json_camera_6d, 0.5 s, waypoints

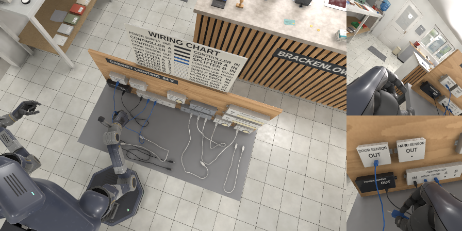R -344 -10 1299, -46 -20 87, 71 -67 22, 0, tips 18 36 124, 16 57 125, 7 45 63, -11 43 56, -22 42 51. L -831 -46 1299, 99 3 14, 2 95 -31, 19, tips 15 -23 124, 15 -71 125, 7 -43 74, -10 -40 66, -22 -39 59. Base. Camera 1402, 0 -31 -95
{"right": {"position": [-0.344, -0.010, 1.299], "rotation": [-0.533, -0.719, -0.446, 0.711, -0.666, 0.224], "gripper": 0.000, "thumb": [0.018, 0.036, 0.124], "index": [0.016, 0.057, 0.125], "middle": [0.007, 0.045, 0.063], "ring": [-0.011, 0.043, 0.056], "little": [-0.022, 0.042, 0.051]}, "left": {"position": [-0.831, -0.046, 1.299], "rotation": [0.142, -0.310, -0.940, 0.015, 0.950, -0.311], "gripper": 0.019, "thumb": [0.015, -0.023, 0.124], "index": [0.015, -0.071, 0.125], "middle": [0.007, -0.043, 0.074], "ring": [-0.010, -0.040, 0.066], "little": [-0.022, -0.039, 0.059]}, "base": [0.000, 0.000, 0.000]}

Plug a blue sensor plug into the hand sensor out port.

{"right": {"position": [-0.304, -0.048, 1.291], "rotation": [-0.247, -0.887, -0.389, 0.944, -0.311, 0.108], "gripper": 0.000, "thumb": [0.018, 0.064, 0.111], "index": [0.022, 0.028, 0.110], "middle": [0.006, 0.045, 0.063], "ring": [-0.010, 0.043, 0.056], "little": [-0.021, 0.041, 0.052]}, "left": {"position": [-0.831, -0.046, 1.299], "rotation": [0.141, -0.310, -0.940, 0.015, 0.950, -0.311], "gripper": 0.019, "thumb": [0.015, -0.023, 0.124], "index": [0.015, -0.071, 0.125], "middle": [0.007, -0.043, 0.074], "ring": [-0.010, -0.040, 0.066], "little": [-0.022, -0.039, 0.058]}, "base": [0.000, 0.000, 0.000]}
